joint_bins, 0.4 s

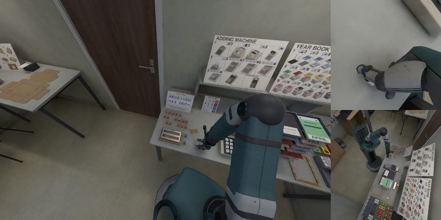R joints -28 45 130 6 91, 356 195 21, -27 54 -80, 36 -72 -60, 0, tips 64 45 113, 21 47 121, 5 37 105. Torso joints 707. Base. Camera -3 218 850, 46 36 -81, 62 -79 0

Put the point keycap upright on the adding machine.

127 134 126 124 129 0 128 128 128 128 128 128 128 128 128 128 128 128 128
